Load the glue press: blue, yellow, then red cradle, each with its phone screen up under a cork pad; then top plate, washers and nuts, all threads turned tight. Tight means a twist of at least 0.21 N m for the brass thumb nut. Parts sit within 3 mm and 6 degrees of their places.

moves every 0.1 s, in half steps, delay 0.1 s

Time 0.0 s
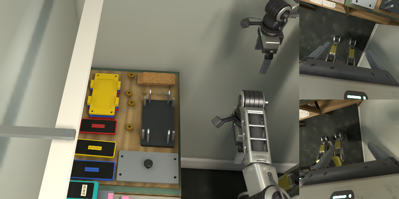C550 R606737496500600500504500600110e670697526 L577758421500600500505500600110e578715350

hold
B504500501
B516500503
B530500505
B543500507
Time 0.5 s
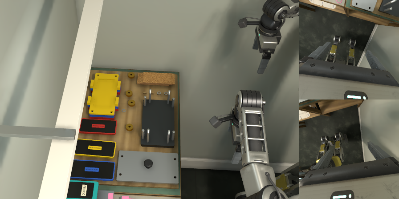C550 R602737496499600500504500600110e666697526 L573758421500600500504500600110e575714349

B553500508
B557501509
B557501509
B552500508
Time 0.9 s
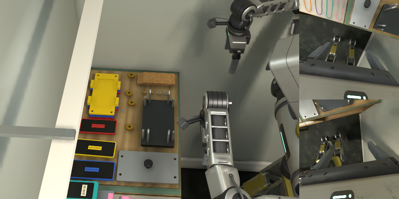C550 R575737495500600500501500600110e642697527 L549758419500600500501500600110e555714348

B543500507
B531500505
B516500503
B504500505
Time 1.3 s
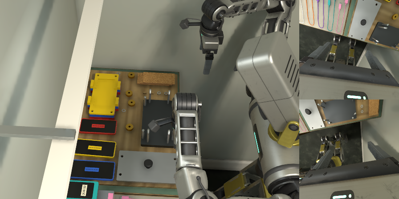C550 R556737494500600500499500600110e619697527 L531758417500600500499500600110e537715346

B498500517
B498500534
B500500550
R495500497 L497500496 B501500559
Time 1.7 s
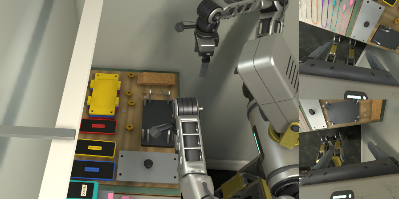C550 R551737489500600500492500600110e613697527 L532758411500600500492500600110e540715342

R498500498 L500500498 B501500562
B500500559
B500500550
B500500536
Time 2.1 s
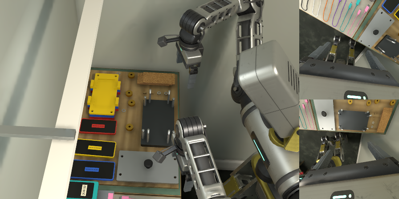C550 R538737476500600500474500596110e591697524 L533758395500600500474500597110e554715329

B500500518
R502500502
L500500502
R500500502
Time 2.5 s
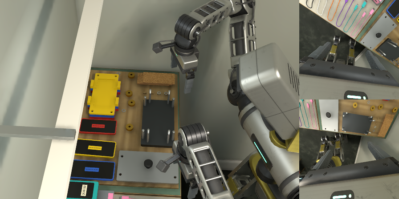C550 R535737472500600500469500595110e584697522 L534758391500600500469500595110e560715325

hold
hold
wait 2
R499502504500506500500
R496506511498516500500
